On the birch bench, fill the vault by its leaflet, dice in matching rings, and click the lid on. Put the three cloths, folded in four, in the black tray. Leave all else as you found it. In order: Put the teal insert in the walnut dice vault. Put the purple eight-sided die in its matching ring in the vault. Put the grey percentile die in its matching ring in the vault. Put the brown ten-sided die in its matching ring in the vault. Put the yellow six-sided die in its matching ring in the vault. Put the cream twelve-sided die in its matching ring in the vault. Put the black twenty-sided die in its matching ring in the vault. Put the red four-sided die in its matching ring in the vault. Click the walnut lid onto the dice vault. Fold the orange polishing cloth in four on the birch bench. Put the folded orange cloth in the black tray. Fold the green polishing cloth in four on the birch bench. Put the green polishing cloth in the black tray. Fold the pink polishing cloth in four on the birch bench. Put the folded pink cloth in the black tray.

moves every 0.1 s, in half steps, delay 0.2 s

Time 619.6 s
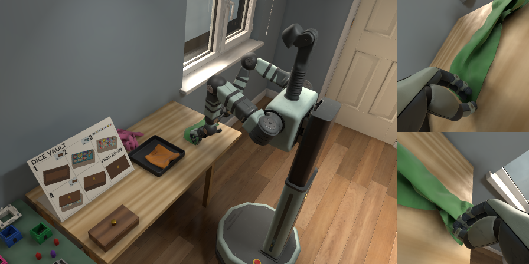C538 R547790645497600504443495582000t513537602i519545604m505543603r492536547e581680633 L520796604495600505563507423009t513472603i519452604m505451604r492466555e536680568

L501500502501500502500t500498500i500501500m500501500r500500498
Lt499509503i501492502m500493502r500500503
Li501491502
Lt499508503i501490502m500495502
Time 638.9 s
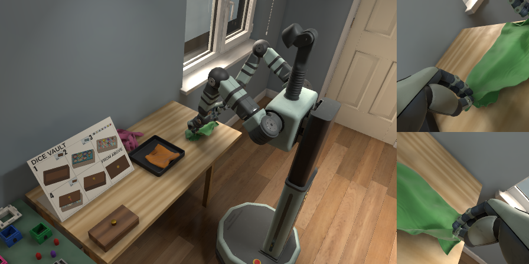C538 R547779647492599491422500563000t513538603i519545605m505543603r492536547e596667647 L518781608510599509561501421000t513464603i520454604m506455604r492464547e536668561

R500490500495492503500 L502488496502490496500
R500490500497494502500 L501490494500492497500
R503494500498496501500m500497499 L499492496500494497500
R503496500498498501500i499494498 L500494497
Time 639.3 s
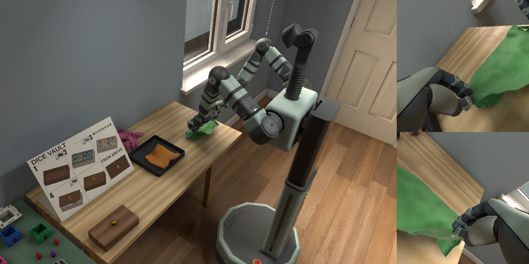C538 R547778648490599487419500559000t513538603i519544605m505542603r492536547e600667650 L518778607512599511566500425000t513464603i520454604m506455604r492464547e536665559

R502498499 L502496499502498499500
Rt501509496m499496498
hold
hold
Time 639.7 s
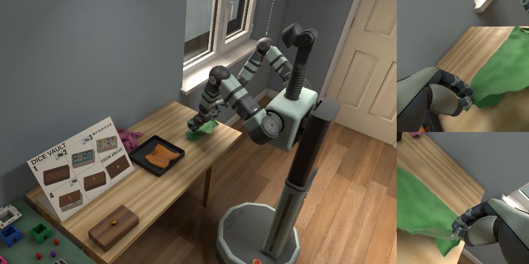C538 R547777648490598486419500558000t513538603i520544605m505542604r492536547e602666652 L518777607513598511568500427000t513464603i520454604m506455604r492464547e536664559

R500492500498498501500 L498492497
R498482501497498502500 L495484496502498499500
R497474502497498502500 L492474496505498497500
R495468503495498503500 L492468496504498495500
R495466503495496503500 L489466495504496495500
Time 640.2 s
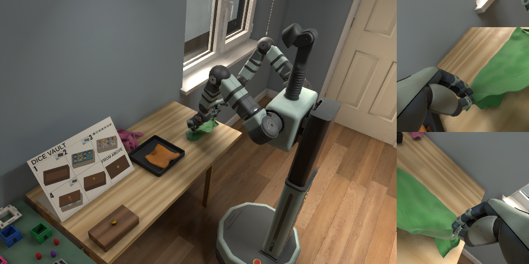C538 R546775648489598484418500557000t513538602i520543605m504541603r492536547e603665652 L517776607513598512568500427000t513464603i520454604m506455604r492464547e536663558

R495466503493496505500 L489468495507496495500
R496466505493498505500 L488466496507498495500
R495466506496498505500 L488466496504498495500
R495466503496498505500 L488466496505496497500
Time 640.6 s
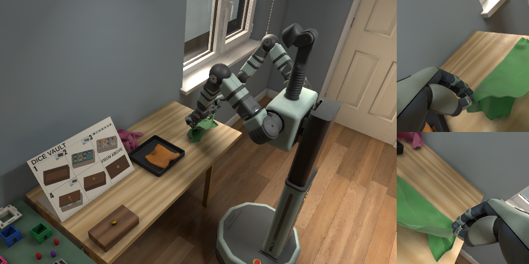C538 R545769649487597480417501556000t513538602i520543605m504541603r492536547e608662654 L515769607516597516570500429000t513464603i520454604m506455604r492464547e536659553

R495466503493496505500 L490466497507496495500
R496466505 L492466496505496494500
R496466505495498503500 L492466496
R497466502495498503500 L492466496503498498500
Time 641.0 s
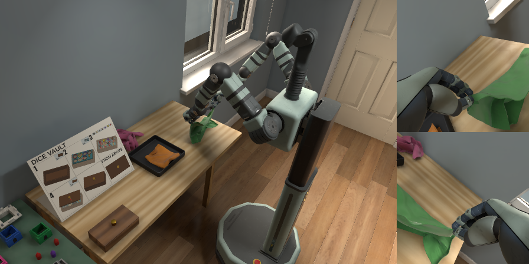C538 R544762650485596476416500554000t513538602i520543605m504541603r492536547e614658655 L512762606519596520572500430000t513464603i520454604m506455604r492464547e536655548

R498466501497498502500 L494466495505498497500
R500466500497498502500 L497466495503498498500
R500466497497498502500 L497464495503496498500
R502464499497498502500 L497464495
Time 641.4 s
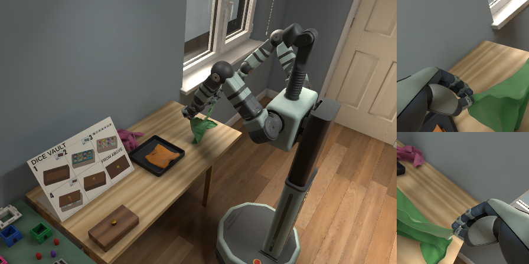C538 R543755652483595473415500553000t513538602i520543605m504541603r492536547e618655655 L511755606522595523573500432000t513464603i520454604m506455604r492464547e537651543

R500464500 L497464495503498498500
R500466500498498501500 L498464494503498498500
R499466498497498502500 L498464494503498498500
R500466500497498502500 L498464497503498498500
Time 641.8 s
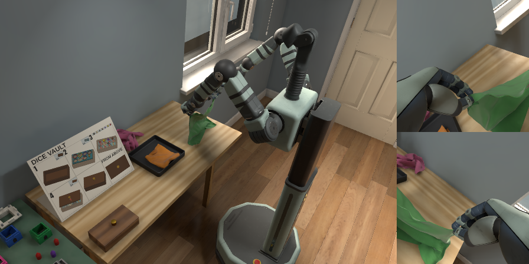C538 R543748652482594471414500552000t513538602i520543605m504541603r492536547e623652654 L509748605523594525574500433000t513464603i520454604m506455604r492464547e539647539

R500466500497498502500 L498466497503496498500
R500472500 L498472497
R502480499 L500480497
L500490497
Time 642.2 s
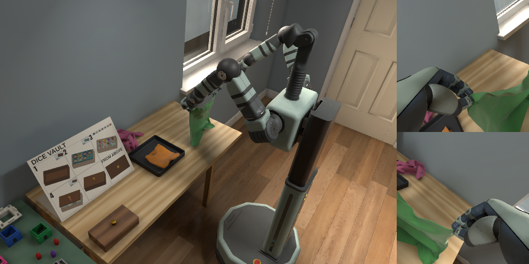C538 R542741652481593468414500551000t513538602i520543605m504541603r492536547e627649653 L509741605524593528576500435000t513464603i520454604m506455604r492464547e542644535

hold
hold
hold
R500498497 L502498499
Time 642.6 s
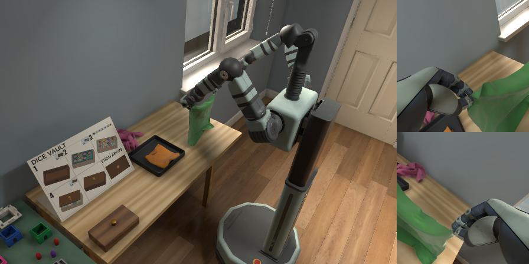C538 R542738652481593468414500550000t513538602i520543605m504541603r492536547e628648652 L509738604524593528576500435000t513464603i520454604m506455604r492464547e543643533

hold
hold
hold
hold
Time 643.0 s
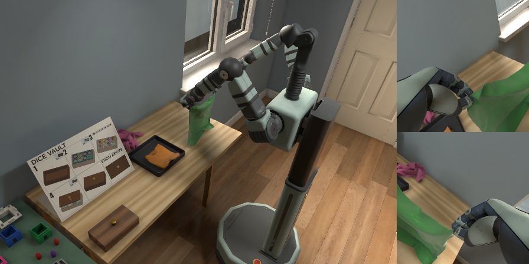C538 R542738652481593468414500550000t513538602i520543605m504541603r492536547e628648652 L508738605524593528576500435000t513464603i520454604m506455604r492464547e543643533

R504494499498500501500 L502498496502500499500
R506490498497500502500 L504496495
R508486497497500502500 L505492494
R510482498495500503500 L508490494502500499500
R512480496495500503500 L509490491
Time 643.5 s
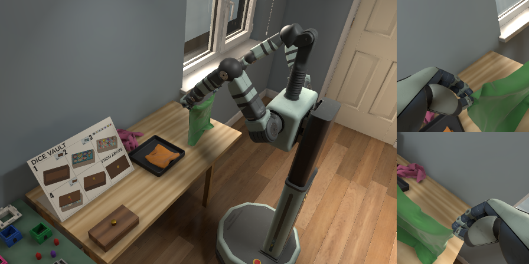C538 R542737652481592467414500550000t513538602i520543605m504541603r492536547e629648652 L509738604524593529576500435000t513464603i520454604m506455604r492464547e543643533

R512482496495498503500 L509492491502500499500
R510482498495498503500 L507492493502500499500
R509480499495500503500 L507492493503500498500
R510482498495500503500 L507490493
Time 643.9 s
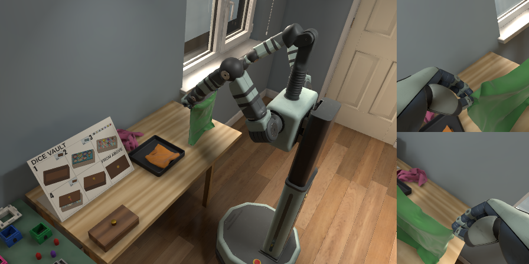C538 R544734651479591464413500550000t513538602i520543605m504541603r492536547e634648653 L510736603525592530576500435000t513464603i520454604m506455604r492464547e544642531

R510482498495500503500 L506490491500500497500
R509484496 L506492491
R508490497497500500500 L505496494
R503494498
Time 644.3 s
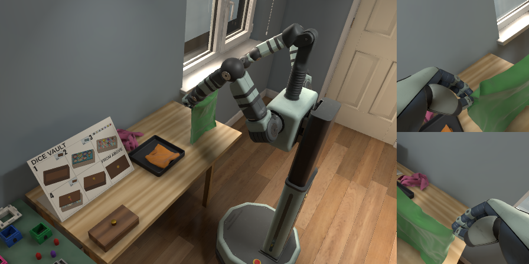C538 R546730651477589460413499550000t513538602i520543605m504541603r492536547e639648654 L511735602526591531576500435000t513464603i520454604m506455604r492464547e544641529

hold
hold
hold
hold
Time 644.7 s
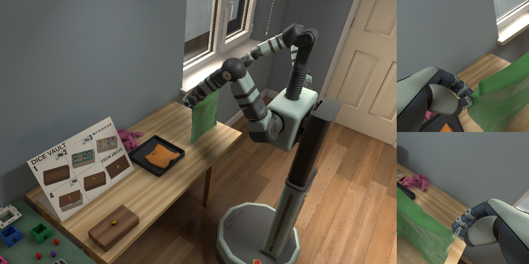C538 R547729651477588459413500550000t513538602i520543605m504541603r492536547e640647654 L512734601527591531576500435000t513464603i520454604m506455604r492464547e545640528

hold
hold
hold
hold
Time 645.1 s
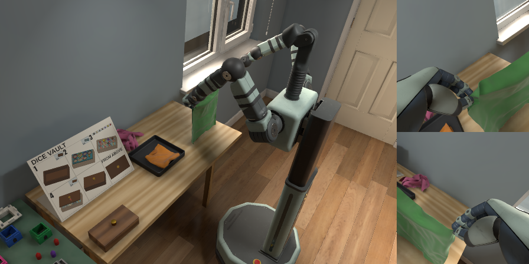C538 R547729651477588459413500550000t513538602i520543605m504541603r492536547e640647654 L512734601527591531576499435000t513464603i520454604m506455604r492464547e545640528

hold
hold
hold
hold
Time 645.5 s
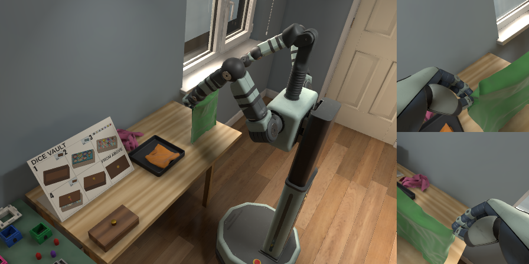C538 R547729651477588459413500550000t513538602i520543605m504541603r492536547e640647654 L512734601527591531576499435000t513464603i520454604m506455604r492464547e545640528

hold
R497502502 L497500502
R490504507503500500500 L490502507
R484506511504500499500 L484506511500500503500
R480508514506502498500 L480510514
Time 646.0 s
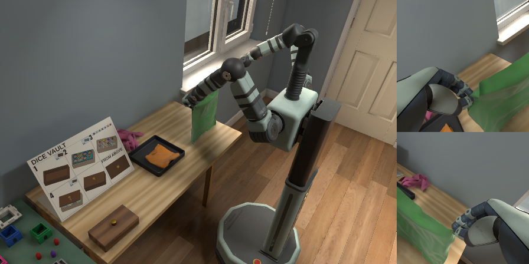C538 R546729651477588459413500550000t513538602i520543605m504541603r492536547e639647654 L511734602527591531576500435000t513464603i520454604m506455604r492464547e545641528

R480510514505502497500 L480512514500498503500
R480510514505500497500 L480510514500498503500
R480512514506500498500 L480512514498500501500
R482514513t501508497 L480514514498500501500
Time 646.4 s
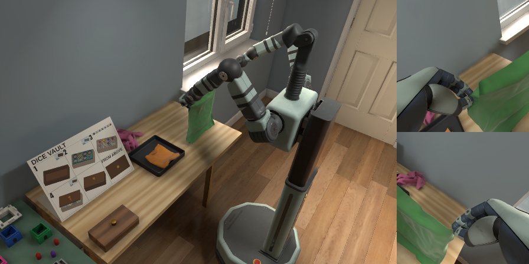C538 R542731655478590463414500551000t513538602i520543605m504541603r492536547e634648654 L507737605525592530577500436000t513464603i520454604m506455604r492464547e542643532

R482514513 L481516511
R482516513 L482516510
R482518510 L484518511
R482518510 L484518511
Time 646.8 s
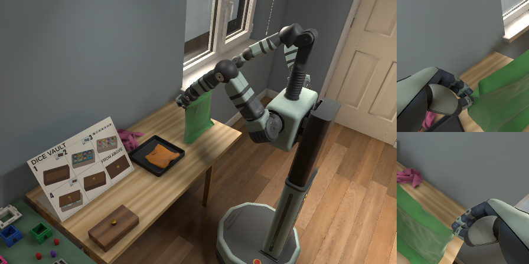C538 R538734658479591465414499550000t513538603i520543605m504541603r492536547e629650654 L502740608524592529577500436000t513464603i520454604m506455604r492464547e539646535

R482518513 L484518511
R484518511 L482518510
R484518511 L482518510
R484520511 L482520510
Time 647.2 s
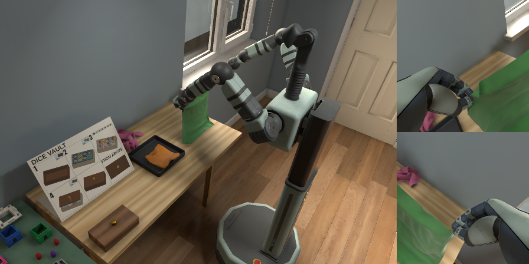C538 R533739661479591465414499550000t513538603i520543605m504541603r492536547e624653656 L498744611524592529577500436000t513464603i520454604m506455604r492464547e536650539

R485520510 L484520511
R485520510 L485520510
R485518510500502500500 L485518510
R485520510 L485518510
